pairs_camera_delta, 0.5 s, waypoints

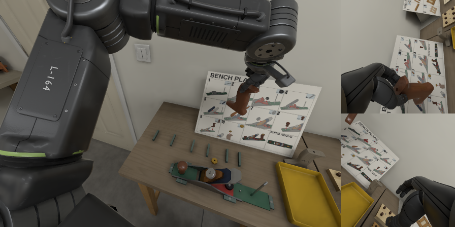R 529 204 273, 12 40 91, 25 -90 37, 52, tips 11 7 104, 18 72 105, 3 72 105, -8 31 50, -17 32 45. L 234 -79 409, -15 49 86, -86 37 -36, 18, tips 13 -23 104, 21 -53 106, 5 -54 105, -9 -35 47, -18 -35 43. Base. Camera 1377, 0 -74 -67

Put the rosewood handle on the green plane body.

R: position x=-1 y=-1 z=+0 rotation rx=+0.1 ry=+0.0 rz=-0.1 grip=-1 thumb thumb_x=+0 thumb_y=+0 thumb_z=+0 ring ring_x=+0 ring_y=+0 ring_z=+0 little little_x=+1 little_y=+0 little_z=+0 | L: position x=+24 y=+33 z=+27 rotation rx=-1.6 ry=-6.4 rz=-4.5 grip=-15 thumb thumb_x=+4 thumb_y=-21 thumb_z=-7 index index_x=-3 index_y=+13 index_z=-5 middle middle_x=+0 middle_y=+9 middle_z=-4 ring ring_x=+0 ring_y=+0 ring_z=+0 little little_x=+0 little_y=+0 little_z=+0 | base forward=+0 left=+0 turn_left=+0.0
